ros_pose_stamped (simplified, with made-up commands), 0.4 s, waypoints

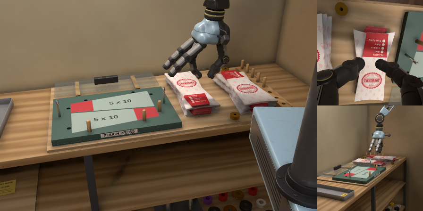R 587 293 139, -3 9 -100, -29 95 10, 20, tips 0 -23 176, 30 124 157, 0 20 178, -30 124 157. Camera -432 396 582, 87 4 -49, 4 -100 -1
pose: {position: {x: 0.5869, y: 0.2932, z: 0.1389}, orientation: {x: 0.148, y: -0.988, z: -0.048, w: 0.007}}
gripper: {position: 0.0196}
thumb: {thumb_x: 0.0000, thumb_y: -0.0226, thumb_z: 0.1757}
index: {index_x: 0.0303, index_y: 0.1243, index_z: 0.1570}
middle: {middle_x: 0.0000, middle_y: 0.0203, middle_z: 0.1776}
ring: {ring_x: -0.0303, ring_y: 0.1245, ring_z: 0.1570}

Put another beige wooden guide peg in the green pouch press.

pose: {position: {x: 0.6634, y: 0.1580, z: 0.1387}, orientation: {x: 0.148, y: -0.988, z: -0.044, w: 0.007}}
gripper: {position: 0.0199}
thumb: {thumb_x: 0.0000, thumb_y: -0.0222, thumb_z: 0.1758}
index: {index_x: 0.0303, index_y: 0.1242, index_z: 0.1572}
middle: {middle_x: 0.0000, middle_y: 0.0205, middle_z: 0.1777}
ring: {ring_x: -0.0303, ring_y: 0.1248, ring_z: 0.1572}
